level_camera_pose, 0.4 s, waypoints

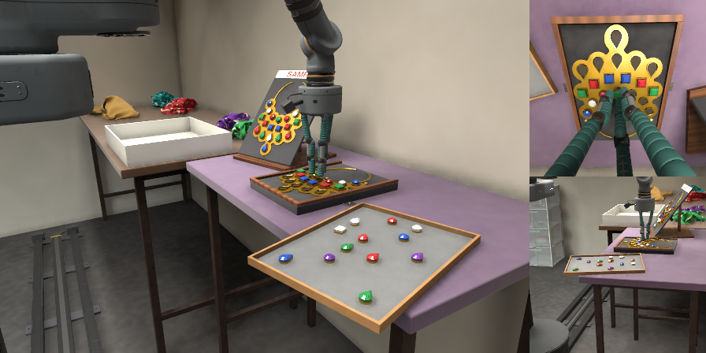R 123 271 916, -1 100 0, -94 -1 33, 16. Camera 325, -1 30 95, 100 3 0
R531568479499600500406499533016

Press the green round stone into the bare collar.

R531571479499600499406499533010
